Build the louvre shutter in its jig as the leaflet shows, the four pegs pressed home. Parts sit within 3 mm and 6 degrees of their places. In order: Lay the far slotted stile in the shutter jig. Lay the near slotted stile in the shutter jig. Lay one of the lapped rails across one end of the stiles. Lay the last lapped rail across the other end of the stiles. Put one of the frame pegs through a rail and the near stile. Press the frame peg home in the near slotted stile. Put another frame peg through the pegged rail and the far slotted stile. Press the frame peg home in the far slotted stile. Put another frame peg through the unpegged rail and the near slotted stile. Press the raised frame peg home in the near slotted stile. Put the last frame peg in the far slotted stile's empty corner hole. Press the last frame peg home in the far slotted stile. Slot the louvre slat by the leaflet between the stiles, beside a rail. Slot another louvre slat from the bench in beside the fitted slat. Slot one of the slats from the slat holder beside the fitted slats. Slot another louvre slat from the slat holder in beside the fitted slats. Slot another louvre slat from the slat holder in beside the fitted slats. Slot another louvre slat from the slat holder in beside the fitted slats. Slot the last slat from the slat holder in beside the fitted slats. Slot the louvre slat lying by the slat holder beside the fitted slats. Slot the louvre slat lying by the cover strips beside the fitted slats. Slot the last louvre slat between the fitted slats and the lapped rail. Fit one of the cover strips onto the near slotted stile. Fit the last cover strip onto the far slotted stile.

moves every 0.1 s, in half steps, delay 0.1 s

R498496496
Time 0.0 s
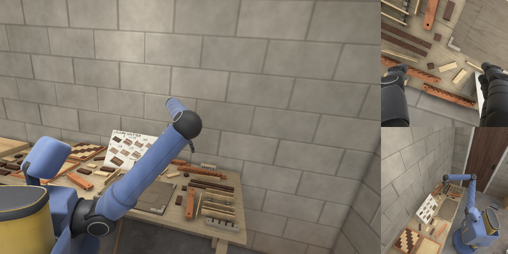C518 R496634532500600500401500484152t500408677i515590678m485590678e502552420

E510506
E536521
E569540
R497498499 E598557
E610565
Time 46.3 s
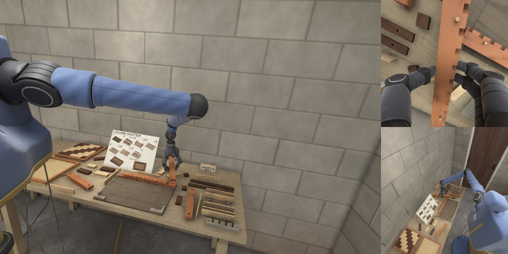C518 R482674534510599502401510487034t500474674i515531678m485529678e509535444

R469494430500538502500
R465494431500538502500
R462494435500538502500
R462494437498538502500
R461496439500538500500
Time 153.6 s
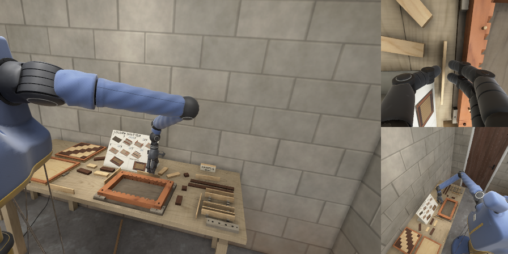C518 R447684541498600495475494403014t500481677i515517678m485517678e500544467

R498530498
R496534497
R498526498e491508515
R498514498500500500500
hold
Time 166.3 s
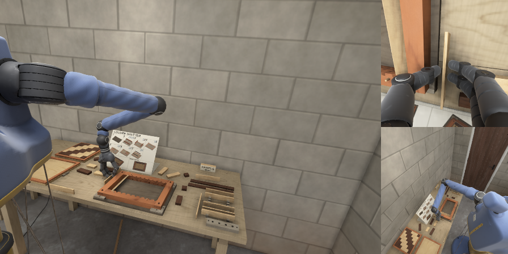C518 R375691527519598495404519519014t500481676i515517678m485518678e452555522

R498500498500500500500
R498496498
Rt500503500i500495500m500496500
Rt500504500m500495500
Ri500495500
Rt500504501i500494500m500495500
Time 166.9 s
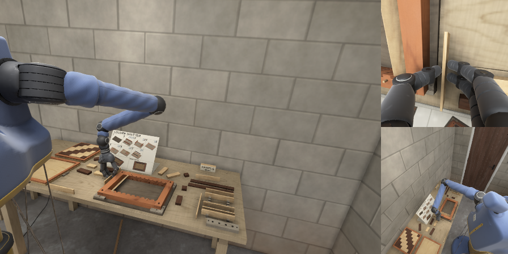C518 R375692527519598495404519519008t500484676i515514678m485514678e452555522

Rt500499500i500499499m500495500
Rt500499500i500500499m500498500
Rt500507497i500494498m500496498
Rt500514494i500489496m500493496
Rt500519492i500486495m500489495
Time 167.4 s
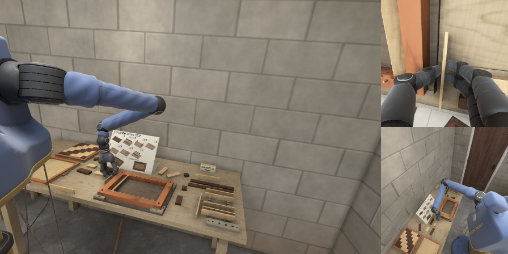C518 R375692527519598495404519519004t500485676i515511678m485511678e452555522

Rt500516493m500488495
Ri500487494
hold
hold
R498486498e504488501
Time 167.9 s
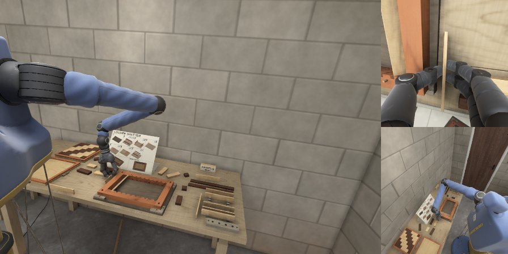C518 R375692527519598495404519519002t500487676i515510678m485511678e452555522

R498474498e503474505
R498458498e512466502
R503448496499500504500e524466490
R514446488500500514500
R526450480502500523500
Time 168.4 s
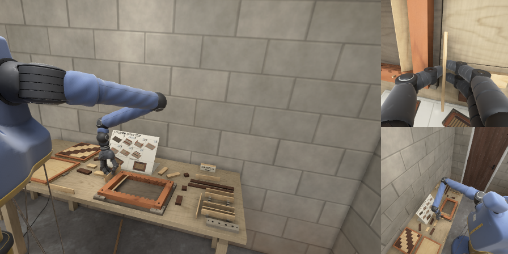C518 R376683527516599495403517519002t500487676i515510678m485511678e459546519

R537458472503502529500
R541466470505500531500
R542474468505500529500
R542480466503500529500
R544484467503500531500
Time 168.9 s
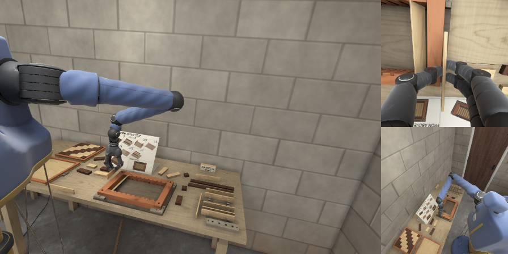C518 R385674520492600499402492519002t500487676i515510678m485511678e488541490

R548486465505500533500
R553490462507500534500
R555494458506500535500
R560498457506500537500
R560502455506500537500
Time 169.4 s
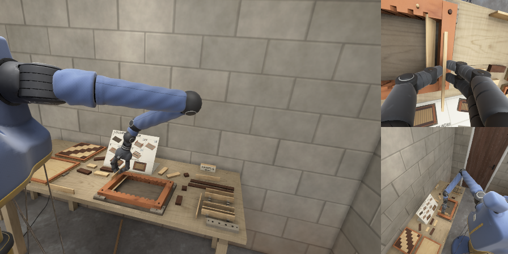C518 R398671511463593503409463518002t500487676i515510678m485511678e507534452

R562506455506500539500
R562510457506500539500
R561520459506500539500
R553526460506502537500
R542528468505502529500
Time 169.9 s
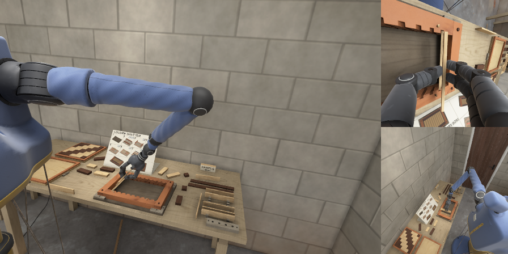C518 R412674500434575507426434516001t500487676i515510678m485511678e513528431

R528522480503500521500
R512512490502500511500
hold
hold
hold
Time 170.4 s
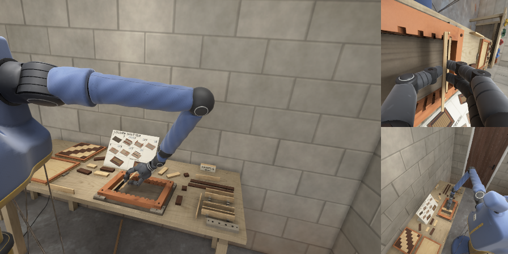C518 R417678497425566509435425515001t500487676i515510678m485511678e513529431

hold
hold
R496500499
R492502501500502502500
R488504500497502504500
